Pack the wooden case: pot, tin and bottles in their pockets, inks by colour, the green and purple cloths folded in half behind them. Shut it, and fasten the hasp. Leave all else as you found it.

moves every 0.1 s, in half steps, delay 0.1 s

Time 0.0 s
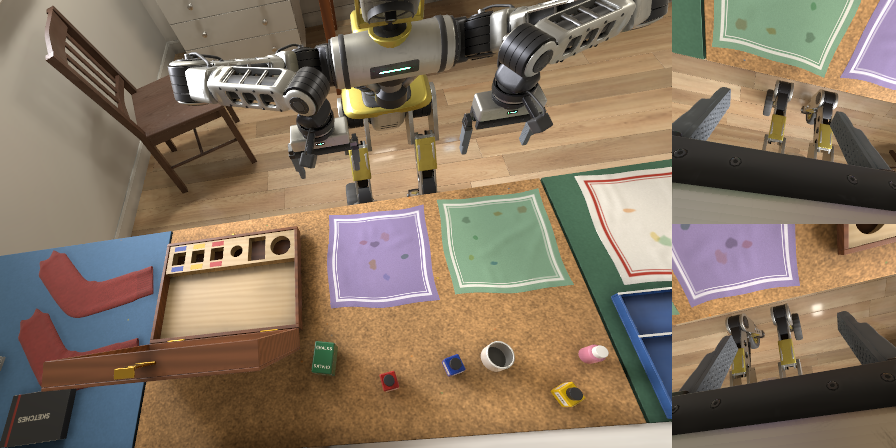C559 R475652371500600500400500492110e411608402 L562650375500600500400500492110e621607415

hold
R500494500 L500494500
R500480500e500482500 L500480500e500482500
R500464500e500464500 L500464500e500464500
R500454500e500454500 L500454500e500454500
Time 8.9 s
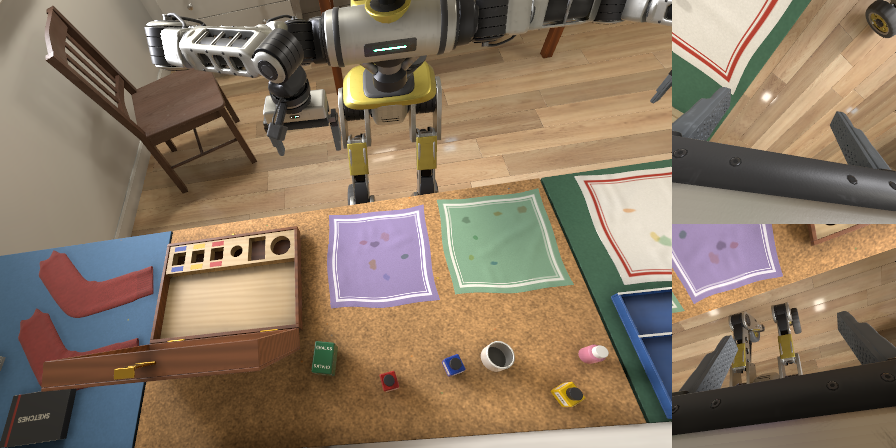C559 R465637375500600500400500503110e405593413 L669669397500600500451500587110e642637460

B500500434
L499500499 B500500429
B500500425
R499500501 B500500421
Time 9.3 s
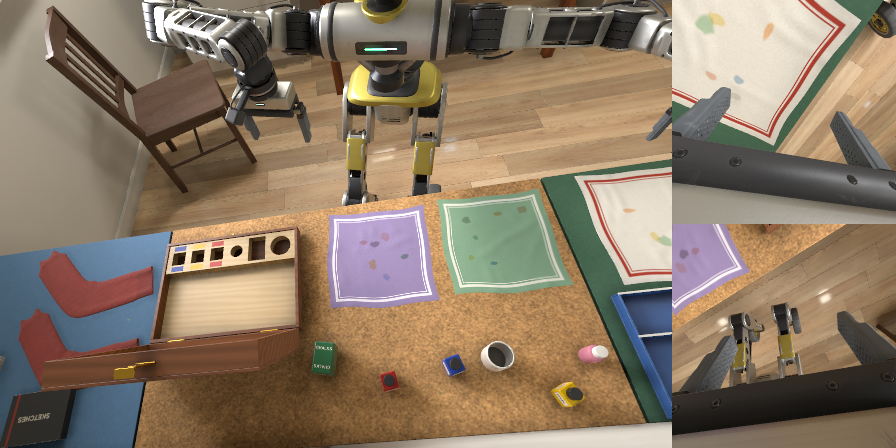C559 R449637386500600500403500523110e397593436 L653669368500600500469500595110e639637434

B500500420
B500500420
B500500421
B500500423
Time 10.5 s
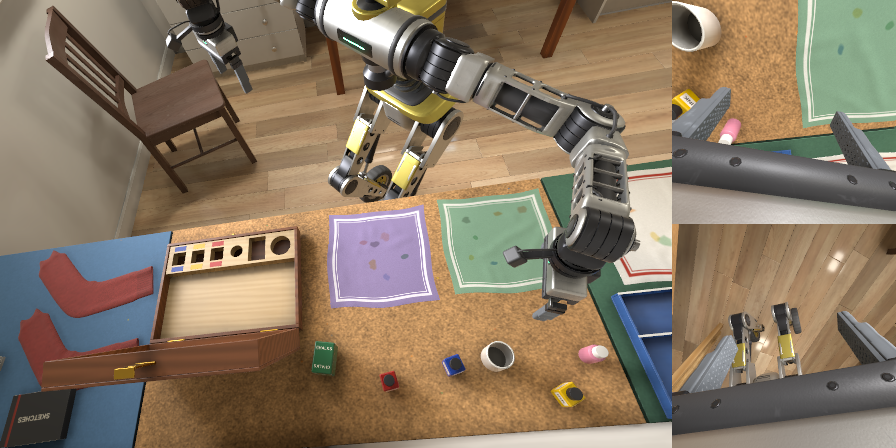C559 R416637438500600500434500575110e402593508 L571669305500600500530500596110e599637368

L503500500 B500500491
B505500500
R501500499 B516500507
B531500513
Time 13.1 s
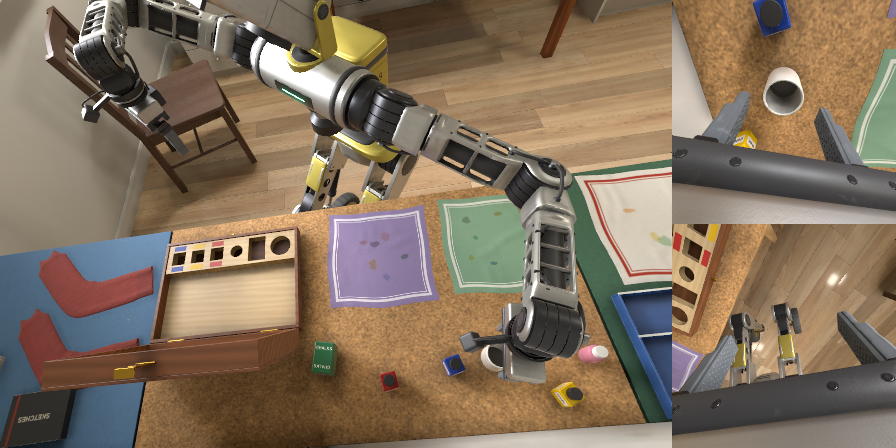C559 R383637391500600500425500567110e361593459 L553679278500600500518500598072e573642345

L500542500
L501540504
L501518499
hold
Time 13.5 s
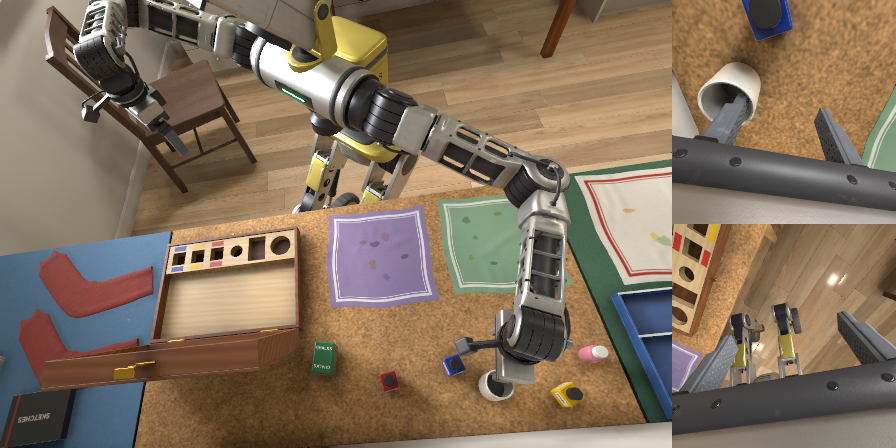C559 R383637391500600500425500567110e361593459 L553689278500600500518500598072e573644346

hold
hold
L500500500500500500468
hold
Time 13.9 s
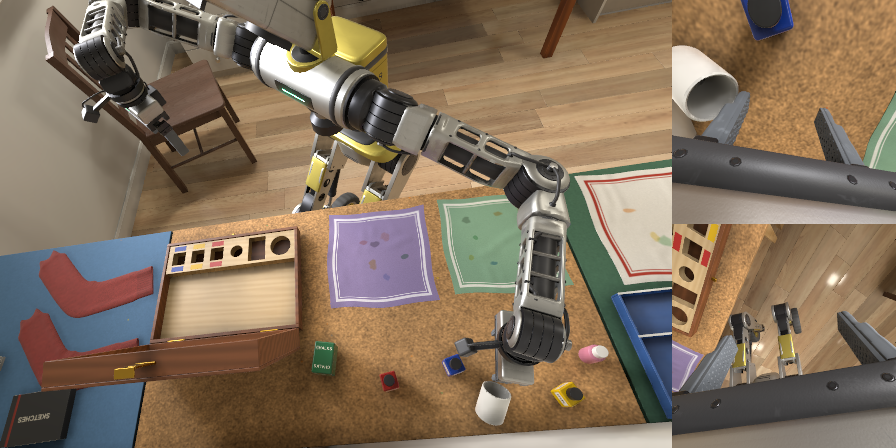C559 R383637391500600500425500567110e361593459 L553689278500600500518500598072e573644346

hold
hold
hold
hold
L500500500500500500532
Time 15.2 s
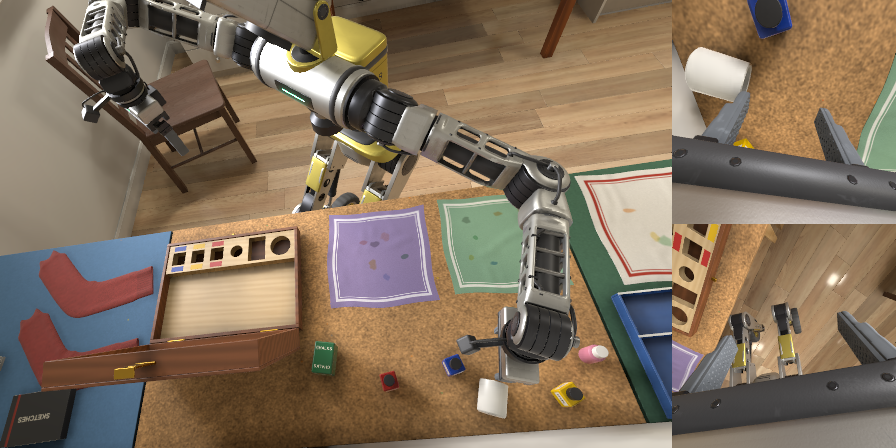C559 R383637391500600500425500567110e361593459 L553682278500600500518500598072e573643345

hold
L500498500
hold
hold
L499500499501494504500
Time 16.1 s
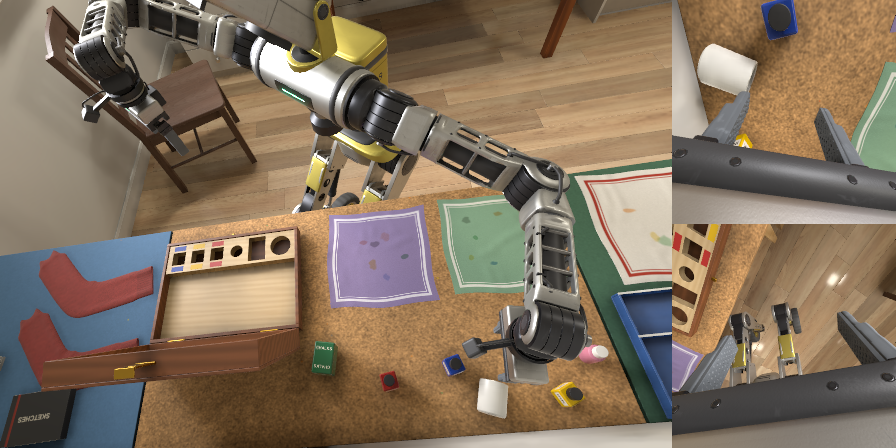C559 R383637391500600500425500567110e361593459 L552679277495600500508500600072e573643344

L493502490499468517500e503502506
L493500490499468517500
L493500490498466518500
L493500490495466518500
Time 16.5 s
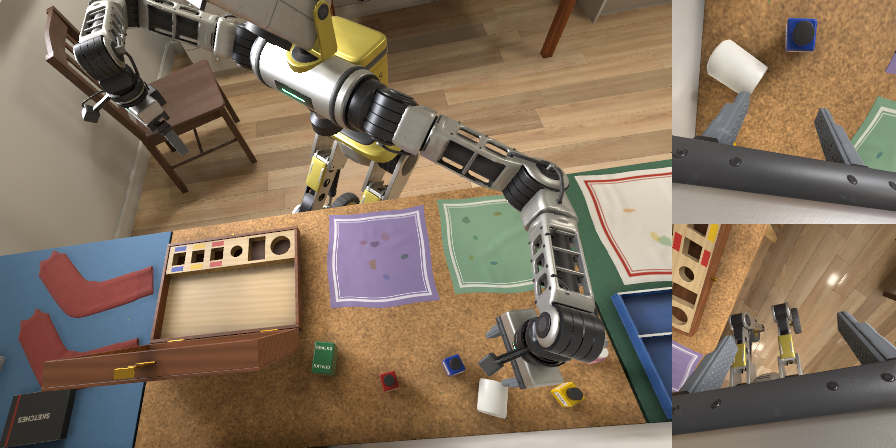C559 R383637391500600500425500567110e361593459 L551679275482598497484500599072e573644345

L495500489494468517500
L495498489492468515500
L495498489492468515500
L495500489492468515500
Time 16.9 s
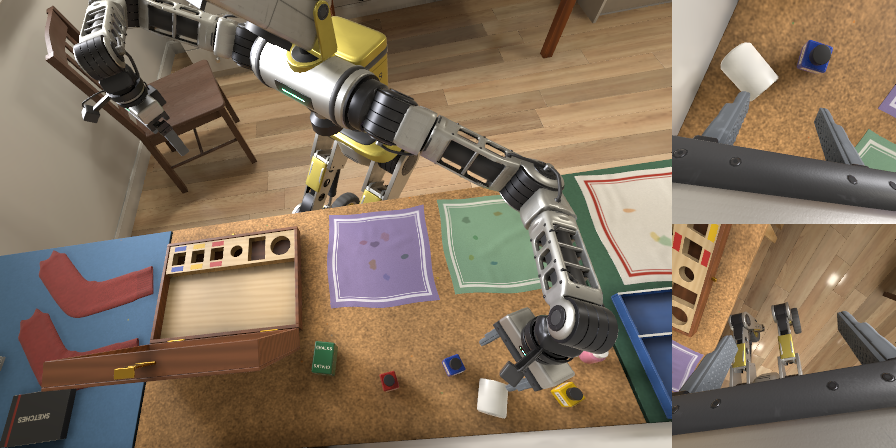C559 R383637391500600500425500567110e361593459 L550679273471595487460500591072e573649348

L495500486491466514500
L496500487490466515500
L496500487488468514500
L498498486488468514500
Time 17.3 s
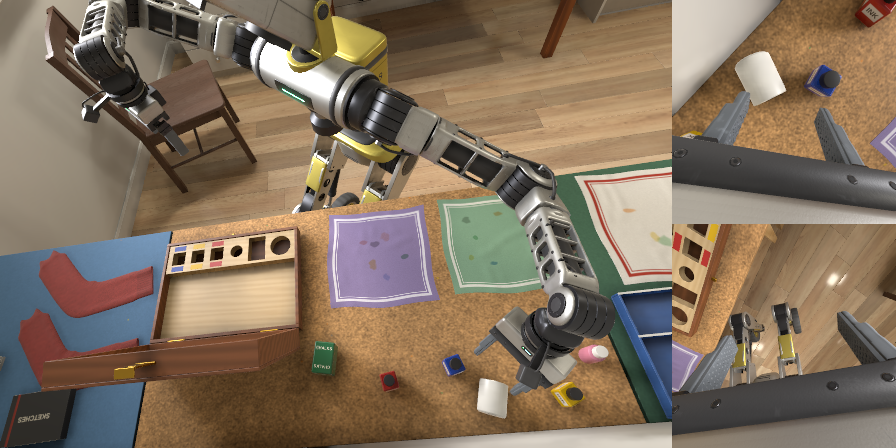C559 R383637391500600500425500567110e361593459 L549679270466590473438500578072e573654352

L498498486487468512500e502520526
L499500487486468511500e501522527
L499498487486468511500
L499498487486466511500
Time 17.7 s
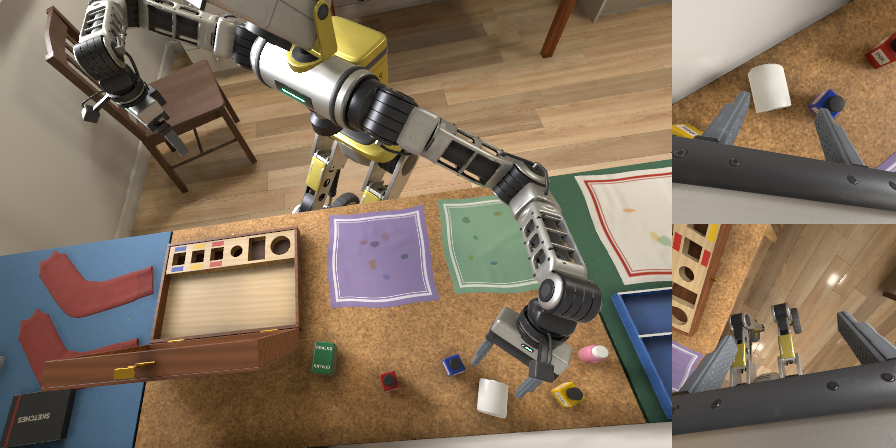C559 R383637391500600500425500567110e361593459 L548679267467583456421501561072e573660358

L500500486486466508500
L502498487486468508500
L500498489486472505500
L500500492487478504500
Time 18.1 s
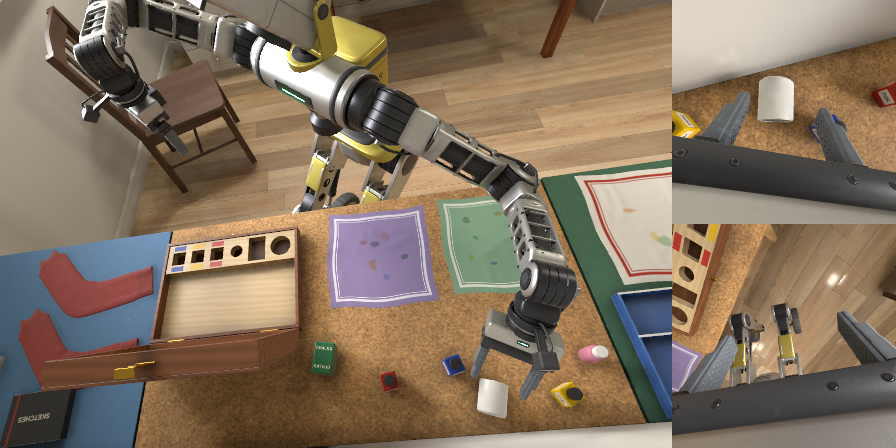C559 R383637391500600500425500567110e361593459 L548678264474576440408500539072e571666363

L500498494491484503500
L500498497496492501500
L499500499499498501500
hold
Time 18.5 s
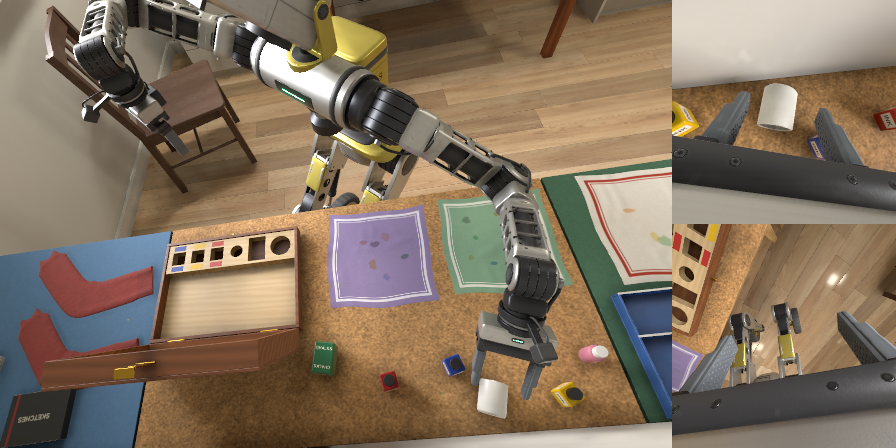C559 R383637391500600500425500567110e361593459 L548678263481571432404500527072e570669365

hold
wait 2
L503500500
hold
hold
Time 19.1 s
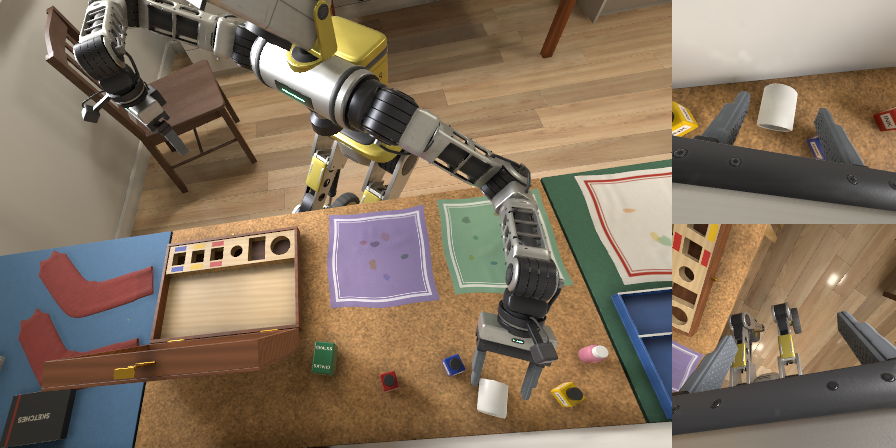C559 R383637391500600500425500567110e361593459 L548678262481571432404500527072e570669365

L500502500
hold
hold
L500520500
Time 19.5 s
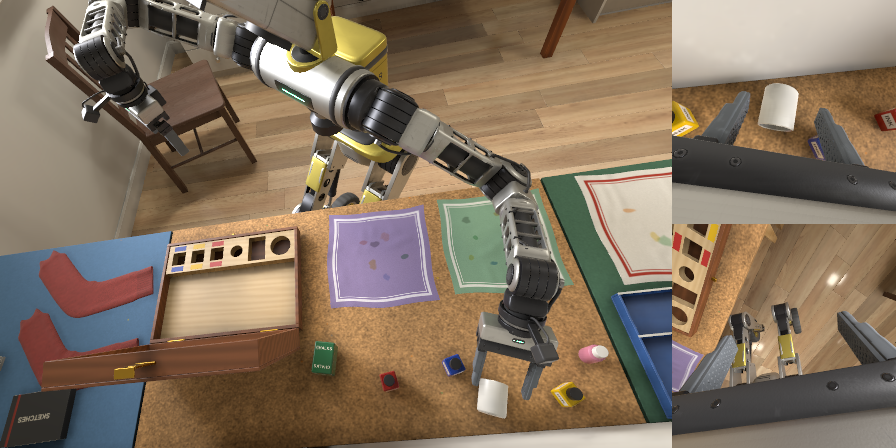C559 R383637391500600500425500567110e361593459 L549678262481571432404500527072e570669365

L500540497
L502550496
L500550497
L500544500
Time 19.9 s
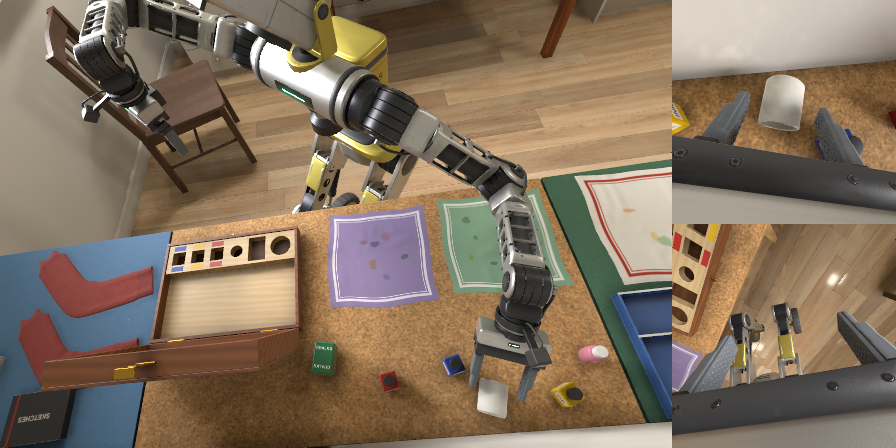C559 R383637391500600500425500567110e361593459 L549687262481571432404500527072e569671367

L500534500
L500518500
hold
hold
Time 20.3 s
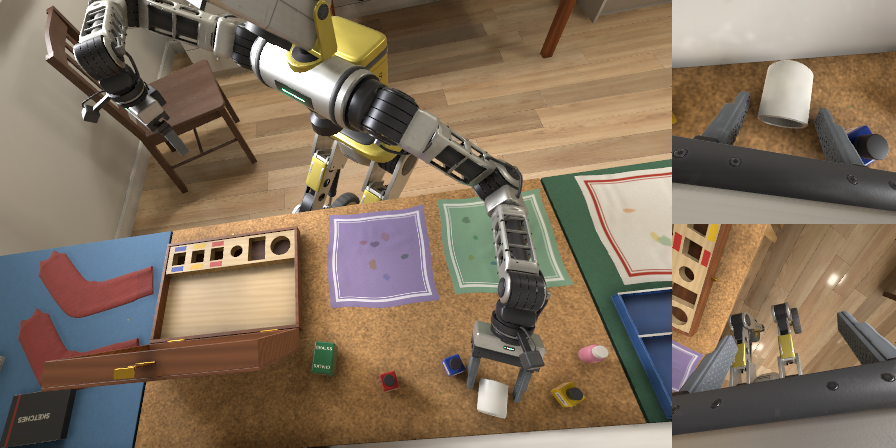C559 R383637391500600500425500567110e361593459 L549693262481571432404500527072e568674368

L500500500500500500468
hold
hold
hold
hold
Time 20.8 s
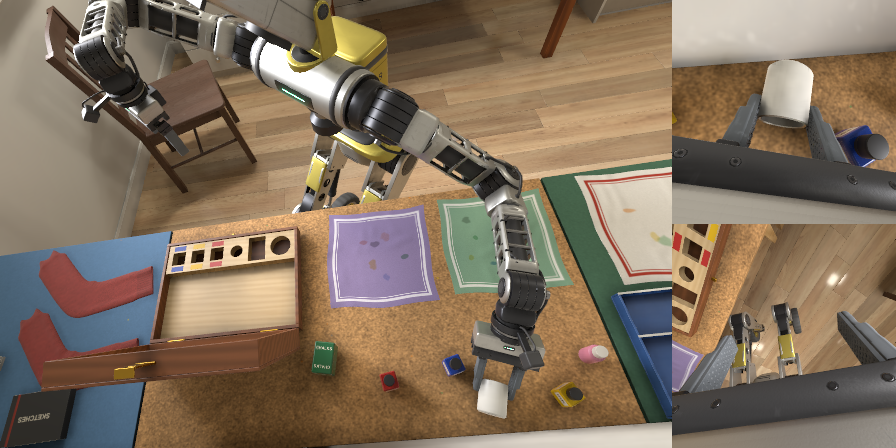C559 R383637391500600500425500567110e361593459 L549693262481571432404500527049e568674368

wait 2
Le478524494
Le459544489
Le452546484
Le451542483
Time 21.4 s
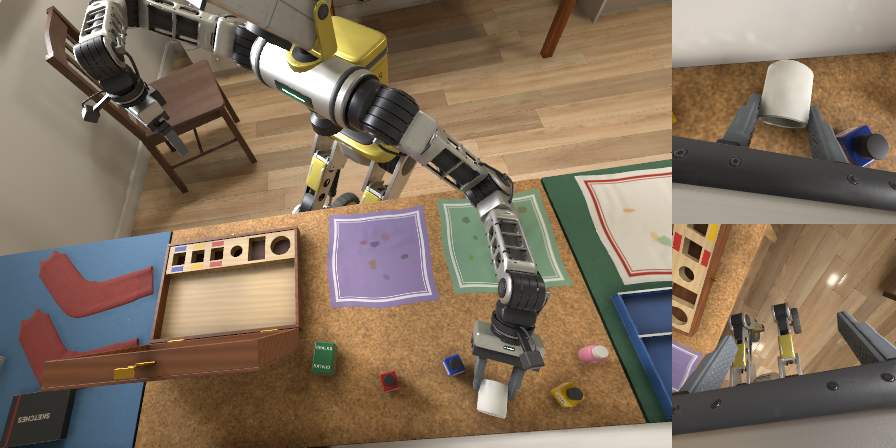C559 R383637391500600500425500567110e361593459 L549693262481571432404500527049e563678367

Le450538481
Le445538480
L503506500501500499500
R501498499
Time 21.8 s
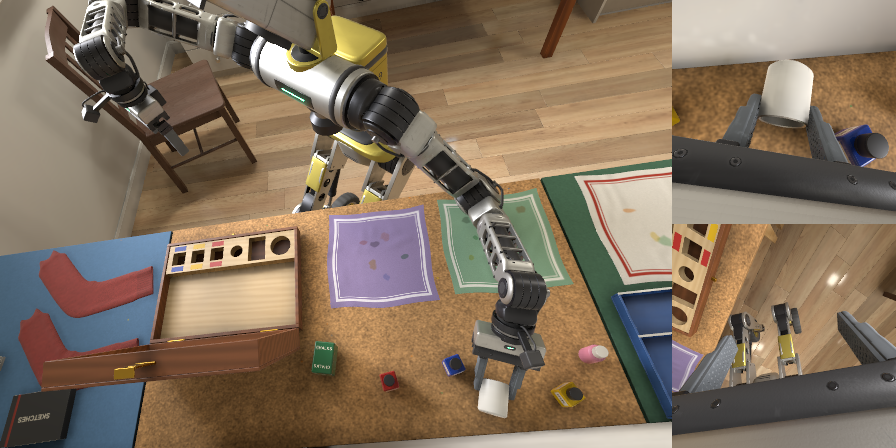C559 R383637391500600500425500566110e361593459 L549692262481571432404501527049e558683365

hold
hold
R503498497 L501502499
R503496497 L501498499
R503486497e500484500 L501488499e500486500
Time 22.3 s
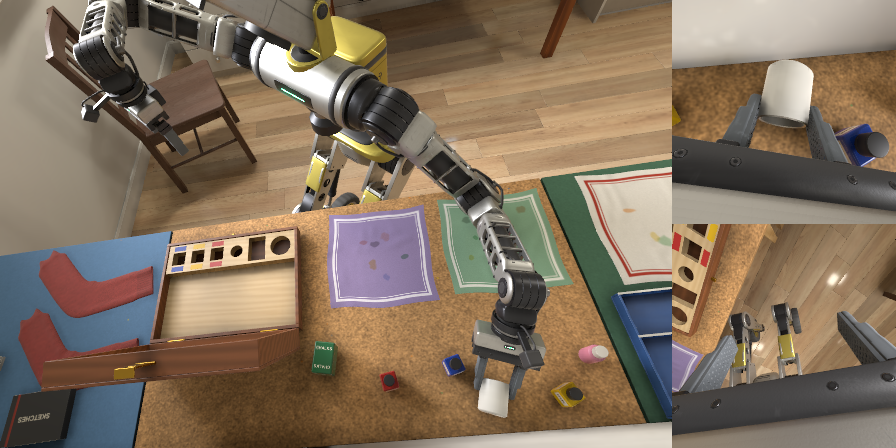C559 R383637392500600500425500567110e361593459 L549692262482571432404501527049e558683365

R503470497e500468500 L501472499e500468500
R500456500e499458499 L500456500e501456499
R499448501e501456499 L500446500e503454497
R499452499e501456499 L500452500e500456497
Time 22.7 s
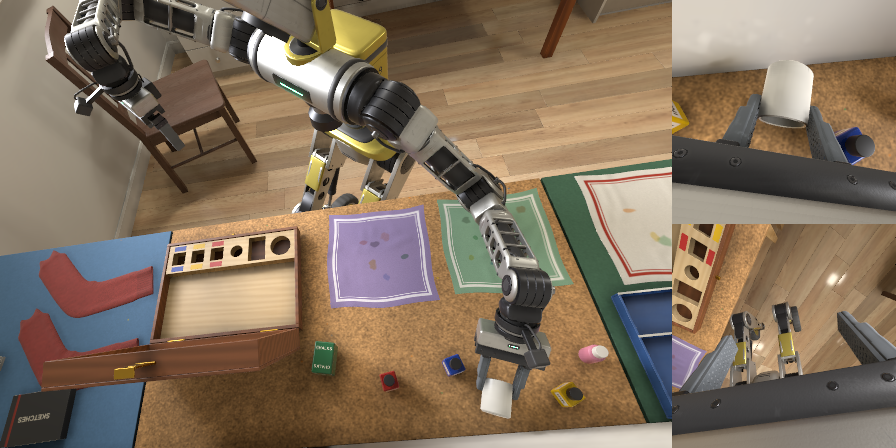C559 R383631391500600500425500566110e361588459 L549687262481571432404501527049e558677365

R500458500e500458500 L500458500e500458500
R500460500e500458500 L500458500e500458500
R500460500e500460500 L500458500e500458500
R500460500e500460500 L500460500e500460500
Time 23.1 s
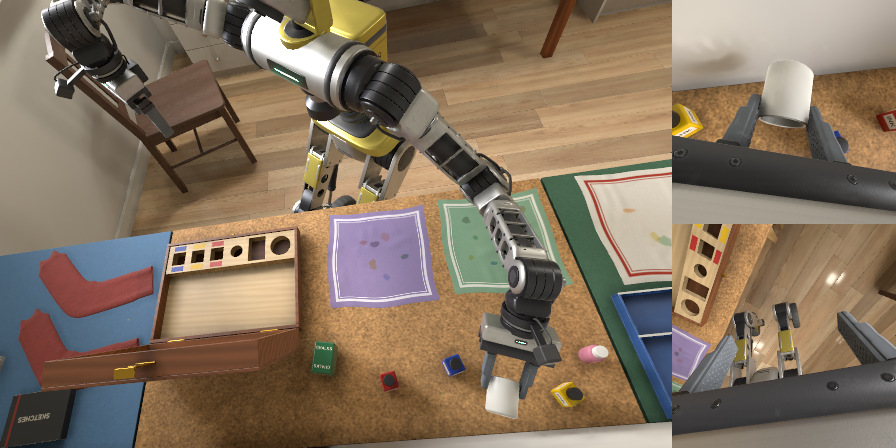C559 R383621391500600500425500567110e362578459 L549676262481571432404501527049e559668365

R500462500e500460500 L500462500e500460500
R500468500e499462501 L500468500e497462503
R500482500e497472500 L500482500e496472504
hold
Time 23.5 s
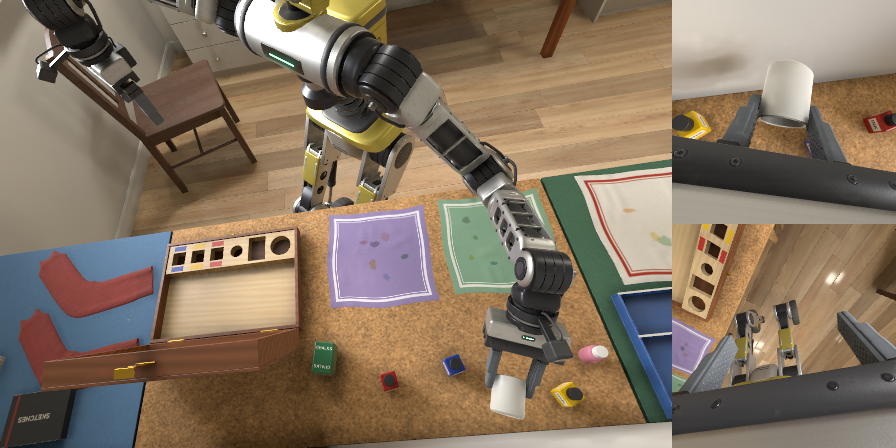C559 R383612391500600500425500566110e362569459 L549668262481571432404501527049e559659365

hold
hold
hold
R499500501 L497498503
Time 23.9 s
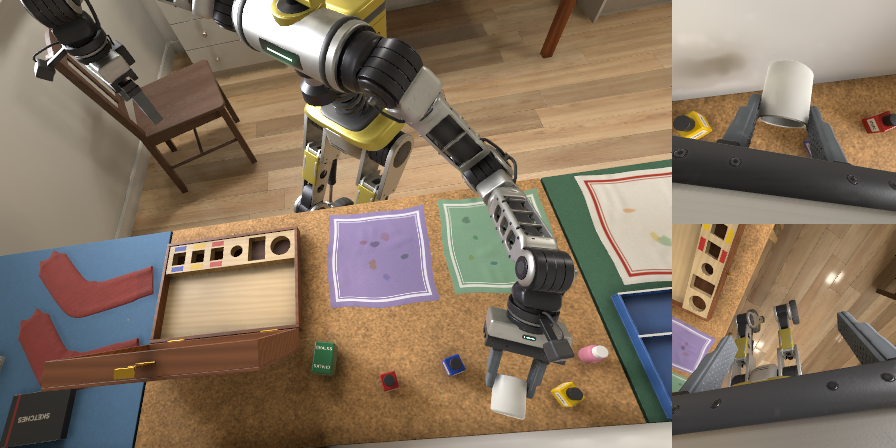C559 R383612391500600500425500567110e361568459 L549668262481571432404501527049e558658366

R493504504500508500500 L483498514506504497500
R484510509500516500500 L464500526514506495500
R473516515500526500500 L442496541521510494500
R465520519500534500500 L426496556527512491500
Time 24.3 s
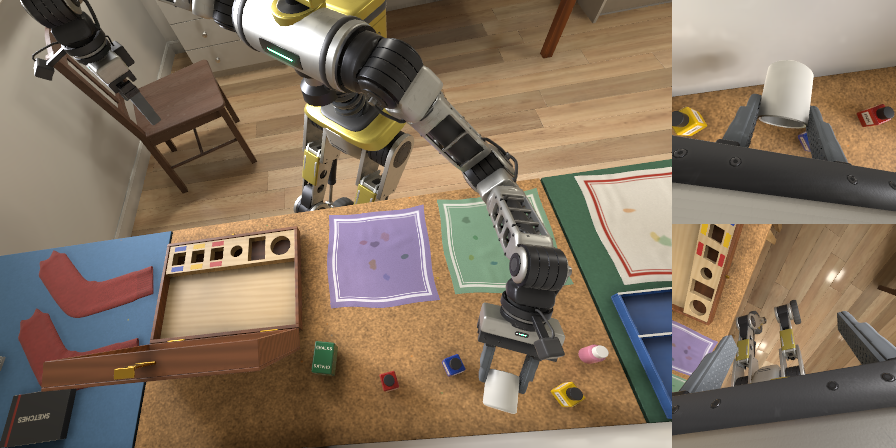C559 R382613392500600500429500571110e361569460 L546668265481575436404501530049e559657365

R464522520500536500500 L417496561529514490500
R463522519500536500500 L416496562531516490500
R463520519500538500500 L415496564533516488500
R461522520500538500500 L416494562532516487500
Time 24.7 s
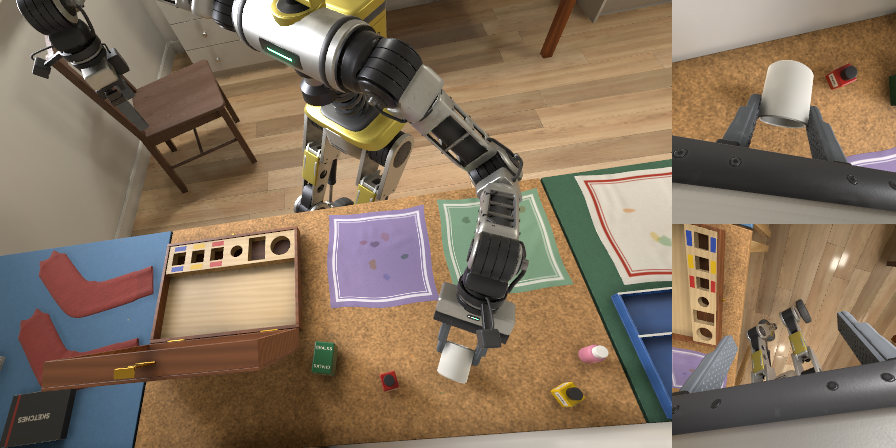C559 R374617396500600500450500587110e360573466 L529667277482587455408501539049e561653361

R461522520500536500500e501512527 L416494562529516487500e520444443
R461522520500536500500 L417494564527516485500e532412434
R464520520500538500500 L419496565529516484500e524388420
R464520520501536501500 L422496563530514485500e497400415
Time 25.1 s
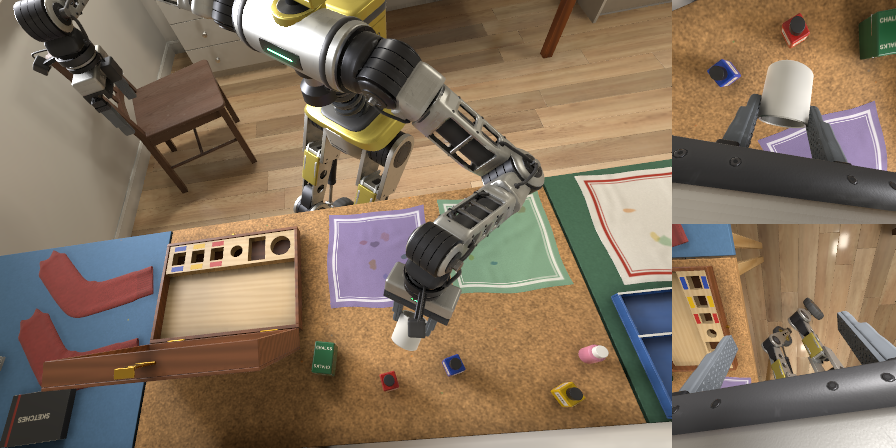C559 R365622400500600500476500597110e359576472 L510666291489597477413502550049e565641349

R471516513501526501500 L440496548523510489500e482432434
R481510509500518500500 L461496528513508493500
R488506508499514501500 L471498522510506496500
R490506507500512500500 L470496520510506496500e488432464
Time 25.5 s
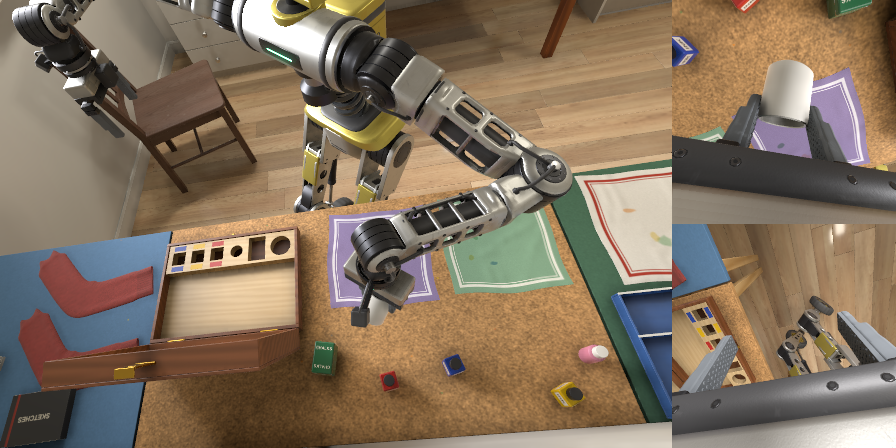C559 R359626404500600500498500600110e359579475 L498665301497600493418501557049e564624335

R489508505500510500500 L477496519509504495500e487452471
R487508507500512500500 L478498521509502495500e474520481
R484510509500516500500 L464500529513506493500e447572476
R478512512500522500500 L452498534514510489500e427580469
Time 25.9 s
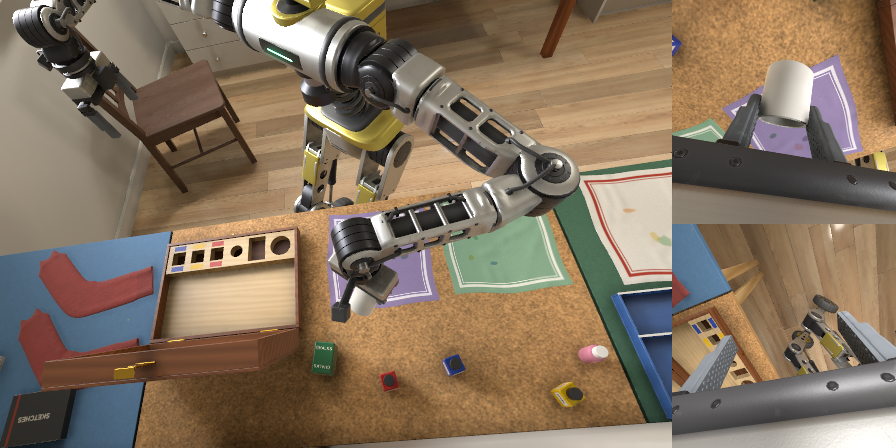C559 R357627405500600500507500600110e359580477 L492665306501600500420501559049e560618329

R474514513500524500500 L445496538515510486500e418560465
R473516515500526500500 L441496545519512485500e415526459
R471516516500528500500 L436496549520514484500e418492454
R474516513500526500500 L433494552520512484500e415474453
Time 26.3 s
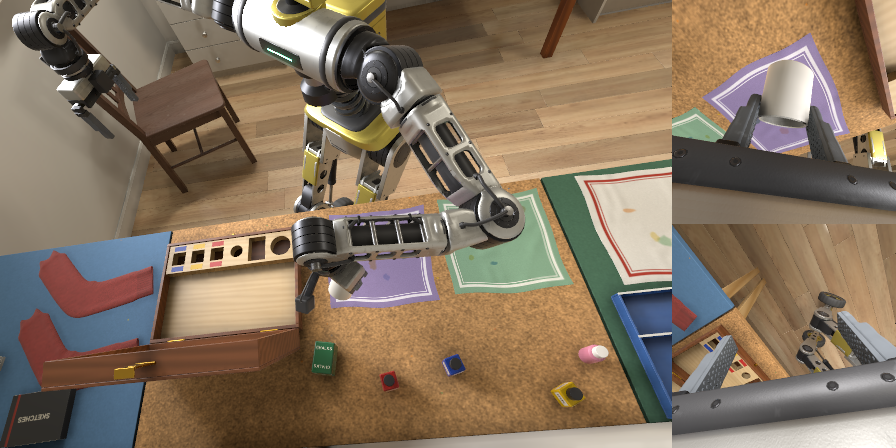C559 R352630408500600500524500597110e359582479 L481664314511599512425500566049e543630321

R478512509500520500500 L429494556522512479500e402470457
R486508505500514500500 L426494559523514478500e388472465
R493504504 L423496558522516477500e383472475
L423496558521516478500e380472486
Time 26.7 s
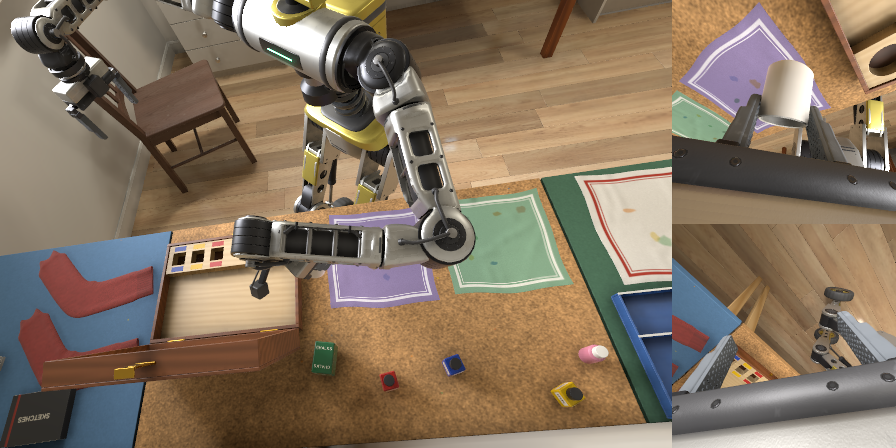C559 R347633410500600500539500592110e359584481 L465663326528592526432500573049e521625312

L423494558521514478500e376472499
L423498558519514477500e377474512
L426504556519514477500e376472523
L438520548516512479500e392476531
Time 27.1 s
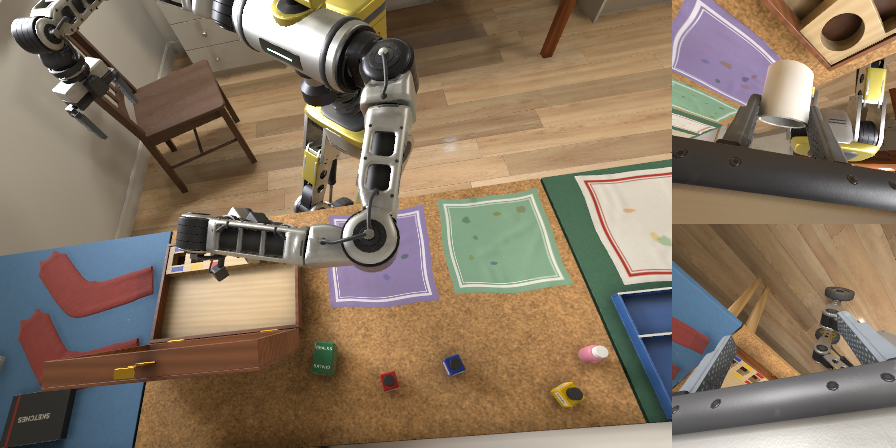C559 R347633410500600500540500592110e359584481 L449662339548581535441500581049e494619311

L458546531509508486500e426488529
L478558515504504493500e454496521
L491554505e476498512
L497536500e489496505
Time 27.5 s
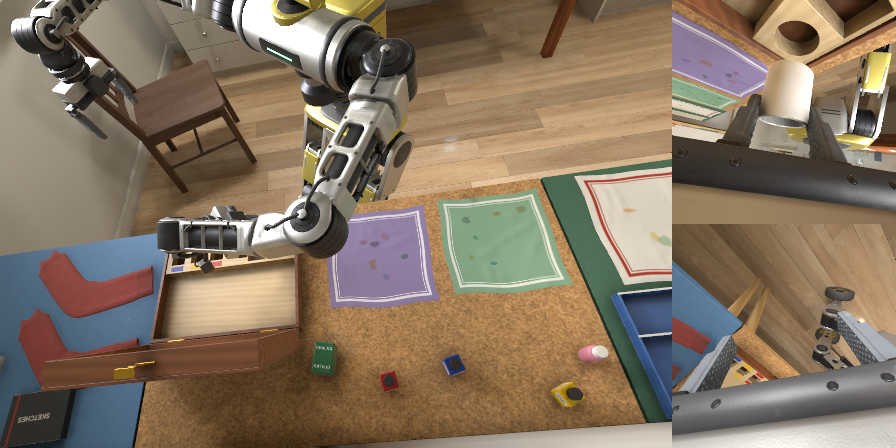C559 R347633410500600500540500592110e359584481 L439671346559571538446500584049e476616317

L500516500
hold
hold
hold
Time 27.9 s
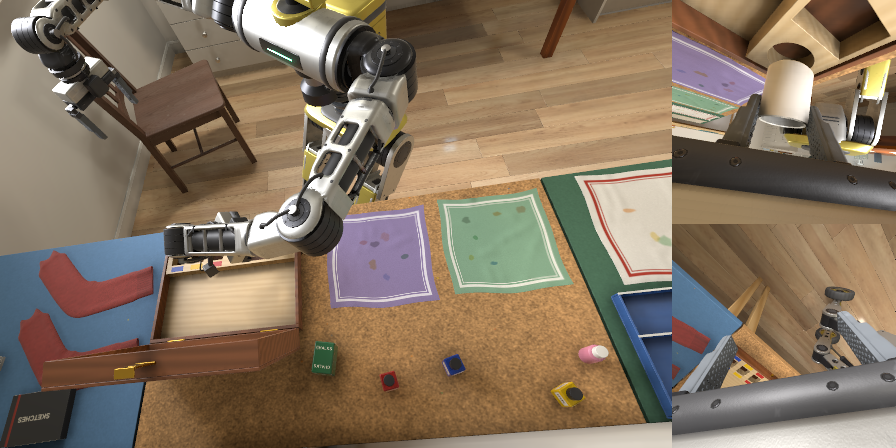C559 R347633410500600500540500592110e359584481 L438676346559571538446500584049e475615318

hold
L503506497
L504512496e497496500
L503514497e496494501
L499512499e494494503
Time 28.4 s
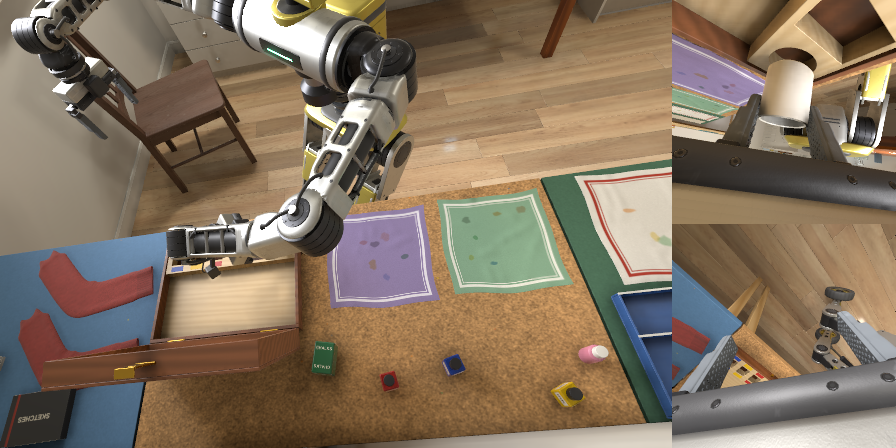C559 R347633410500600500540500592110e359584481 L439677346559571538446500584049e475615318

L500514500
L500516500
L500518500
L500520500
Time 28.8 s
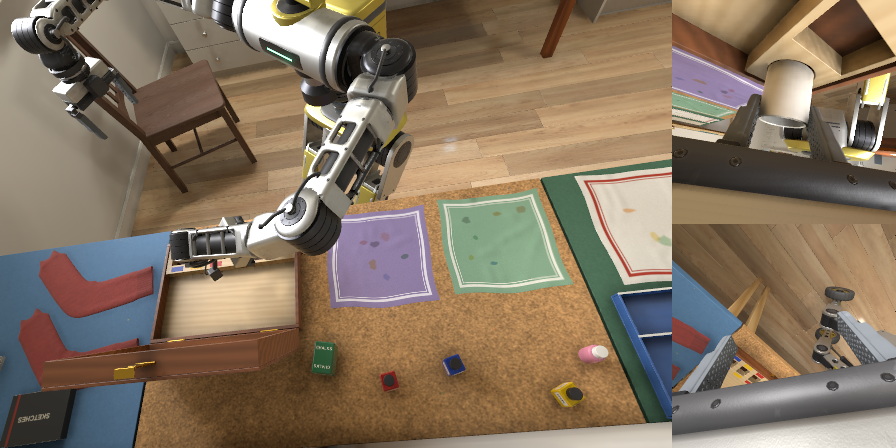C559 R347633410500600500540500592110e359584481 L439681346559571538446500584049e474616318

L500520500
L500520500
L500514500
hold
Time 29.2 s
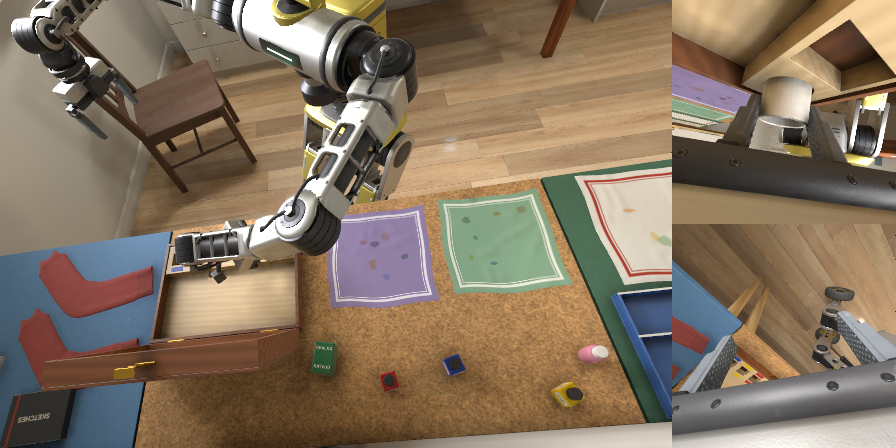C559 R347633410500600500540500592110e359584481 L439685346559571538446500584049e473618319

hold
L500502500500500503510
hold
L500500500500500500500
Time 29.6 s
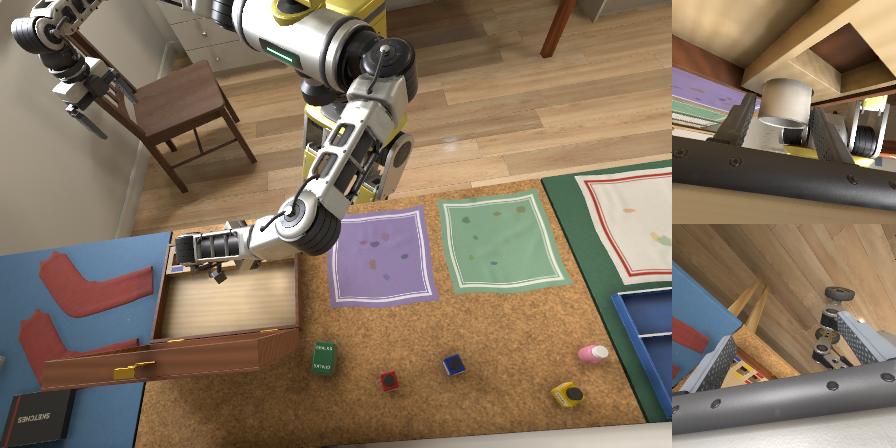C559 R347633410500600500540500592110e359584481 L439685346559572538446500584059e473618319

hold
L499488501
L500466500
L501444499
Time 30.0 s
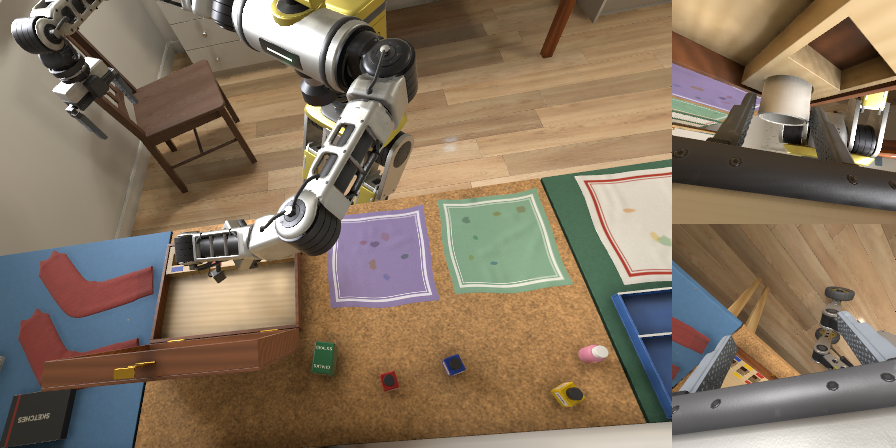C559 R347633410500600500540500592110e359584481 L439683346559571538446500584059e473618319

L504428496499502501500e513456485
L509432483496506507503e526450481
L519450465492510515500e540454476
L528472451488514522500
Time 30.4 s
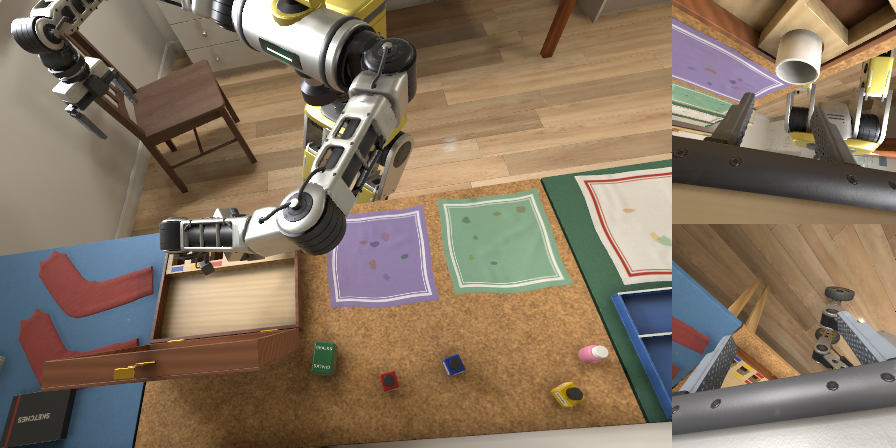C559 R347633410500600500540500592110e359584481 L440669343557575534449500586062e477609316

L532486443486516526500
L533490439486516529505
L533494439486516529500
L533494439486518529500
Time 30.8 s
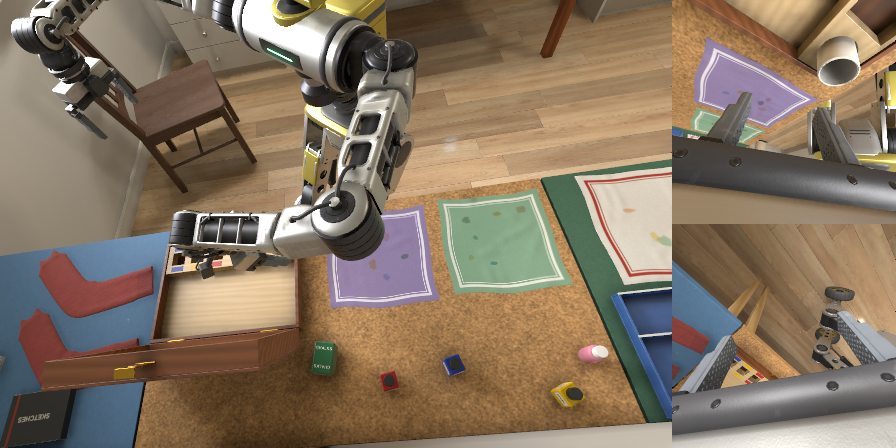C559 R347633410500600500540500592110e359584481 L447666331543588520459499591067e491602310

L533492442489518529500
L533490442491518531505
L532492440491518531500e589486501
L532492440491516531500e592490507
